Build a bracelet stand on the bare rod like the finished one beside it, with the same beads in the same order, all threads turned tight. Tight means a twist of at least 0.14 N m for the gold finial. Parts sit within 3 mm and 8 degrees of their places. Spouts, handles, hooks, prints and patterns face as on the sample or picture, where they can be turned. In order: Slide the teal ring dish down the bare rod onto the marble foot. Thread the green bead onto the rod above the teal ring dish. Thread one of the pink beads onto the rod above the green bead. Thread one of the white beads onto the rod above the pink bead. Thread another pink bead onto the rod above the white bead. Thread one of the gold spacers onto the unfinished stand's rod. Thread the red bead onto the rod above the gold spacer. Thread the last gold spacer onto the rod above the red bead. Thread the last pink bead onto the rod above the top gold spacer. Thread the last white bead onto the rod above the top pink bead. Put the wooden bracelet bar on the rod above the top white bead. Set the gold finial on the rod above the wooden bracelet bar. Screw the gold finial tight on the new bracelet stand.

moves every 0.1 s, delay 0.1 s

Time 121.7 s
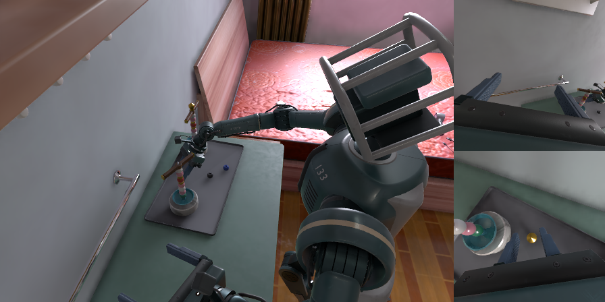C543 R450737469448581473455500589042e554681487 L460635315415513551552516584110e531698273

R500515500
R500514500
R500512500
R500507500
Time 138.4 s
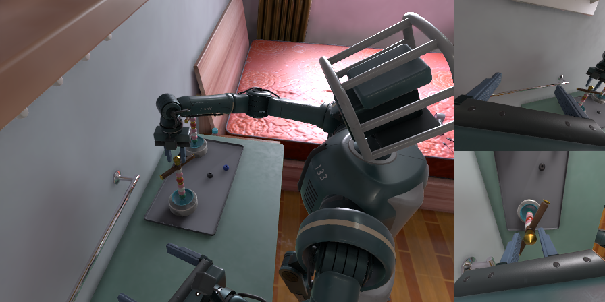C543 R455689441500600500600500501036e524650466 L460635315415513551552516584110e531698273

R500500500499445501500
R500500500500444500500
R500500500500444500500
R500500499500445500500
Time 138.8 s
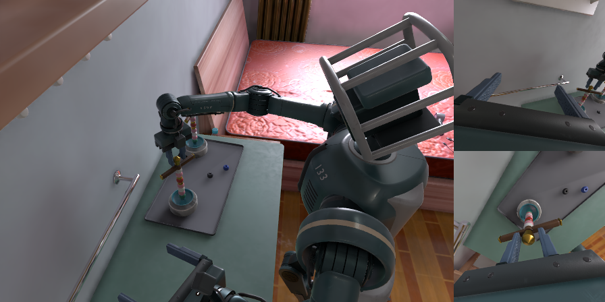C543 R455689441500600500569500572036e525648467 L460635315415513551552516584110e531698273

R500500500499445501500
R500500500499444501500
R500501500500444500500
R500500499500445500500
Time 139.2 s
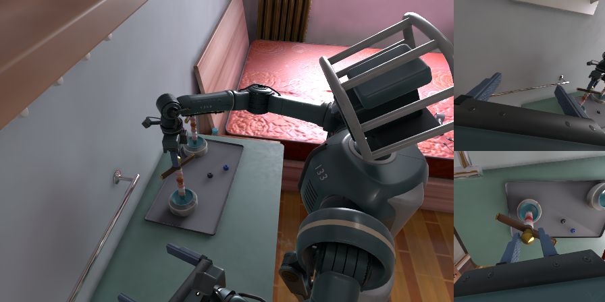C543 R455689441500600500497500600036e525647468 L460635315415513551552516584110e531698273

R500500499500445501500e500503500
R501500500499445501500
R501501501499445500500
R500500500500444500500
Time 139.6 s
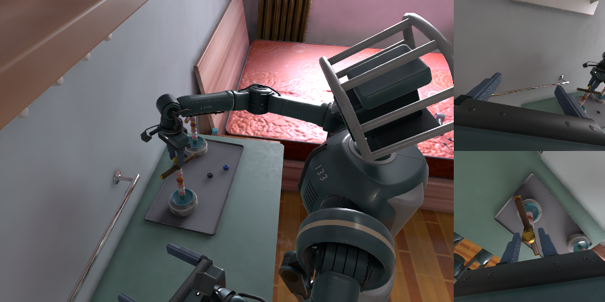C543 R456689441500600500427500568036e525647468 L460635315415513551552516584110e531698273

R500500499500444501500
R500500499500444501500
R500500501500445500500
R500500501500445500500
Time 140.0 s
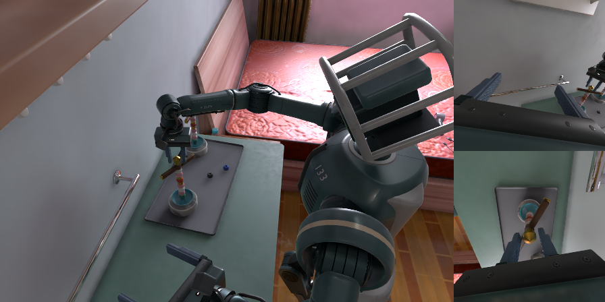C543 R456689441500600500400500495036e525646468 L460635315415513551552516584110e531698273

R500500500499445500500
R500500500499445500500
R500500500500444501500
R500500500500444501500
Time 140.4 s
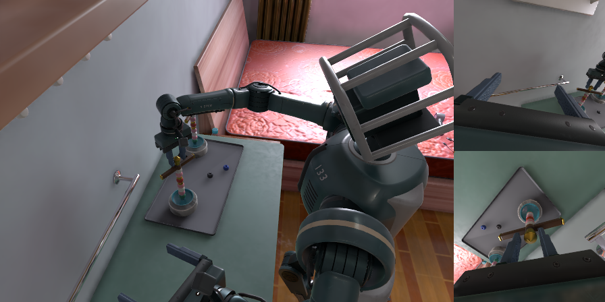C543 R456689441500600500433500425036e525645468 L460635315415513551552516584110e531698273

R501500500500444500500
R500500500500457500500
R500500499500478500500
hold
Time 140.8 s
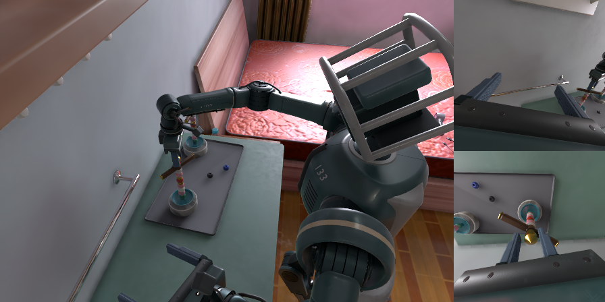C543 R456689441500600500501500400036e525644468 L460635315415513551552516584110e531698273

hold
R500500500500500500464
hold
hold
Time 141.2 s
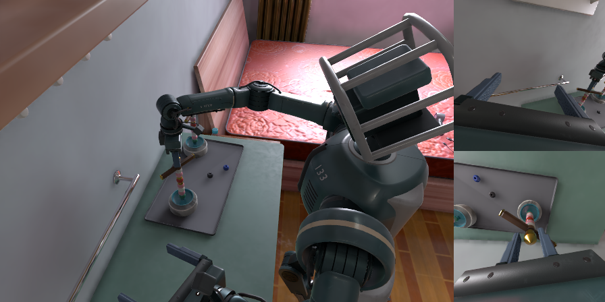C543 R456689441500600500507500400033e525644468 L460635315415513551552516584110e531698273

R500500501
hold
hold
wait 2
R500500501500522500500
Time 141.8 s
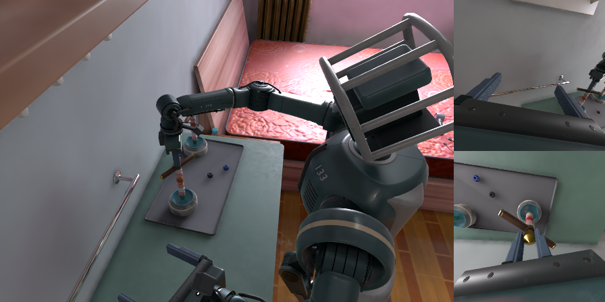C543 R456689441500600500507500400023e525644468 L460635315415513551552516584110e531698273

R500500501500544500500
R500500502500555500500
R500500502500556499500
R500500502500557499500
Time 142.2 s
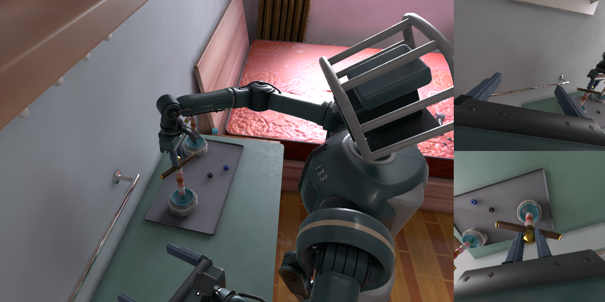C543 R456689441500600500460500409023e525645468 L460635315415513551552516584110e531698273

R500500501501556499500
R500500501501556499500
R501500502501556499500e498505498
R501500502501557499500
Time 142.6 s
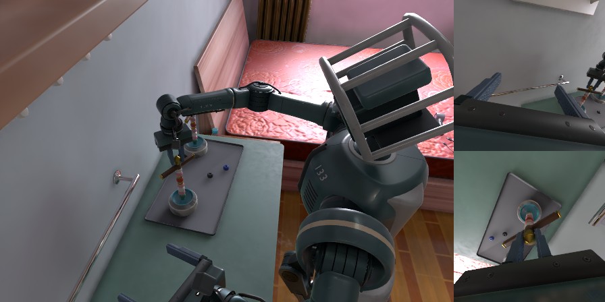C543 R455689441500600500406499465023e525645468 L460635315415513551552516584110e531698273

R501500502501557499500
R501500502501556498500
R501500501500556498500
R501500501500556498500
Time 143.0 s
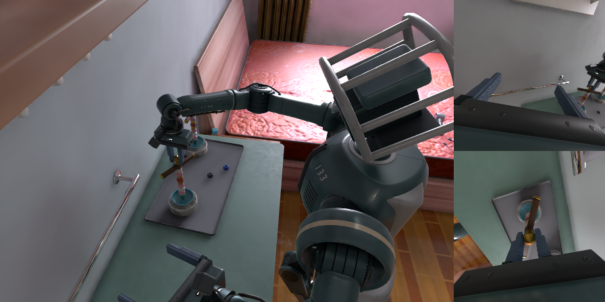C543 R455689441499600500409499542023e525647468 L460635315415513551552516584110e531698273

R501500501500556499500
R501500501500556499500
R501500501500556499500
R501500500500556499500
